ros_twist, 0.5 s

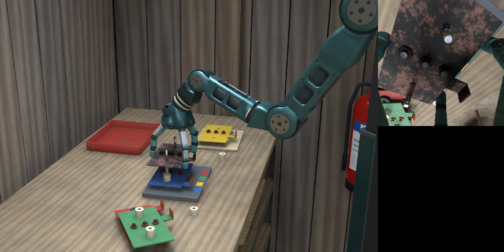R 340 -426 946, 0 0 -100, -75 66 0, 124, tips 0 -79 152, 57 33 153, -56 33 153. Base. Camera 1003 840 1555, -45 -82 -34, -87 49 0

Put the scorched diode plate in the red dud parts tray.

twist: {linear: {x: 0.005, y: 0.003, z: 0.125}, angular: {x: 0.00, y: 0.00, z: 0.00}}
gripper: {position: 0.109}
thumb: {thumb_x: 0.000, thumb_y: 0.000, thumb_z: 0.000}
index: {index_x: 0.000, index_y: 0.000, index_z: 0.000}
middle: {middle_x: 0.000, middle_y: 0.000, middle_z: 0.000}
cmd_vel: {linear: {x: 0.000, y: 0.000}, angular: {z: 0.000}}
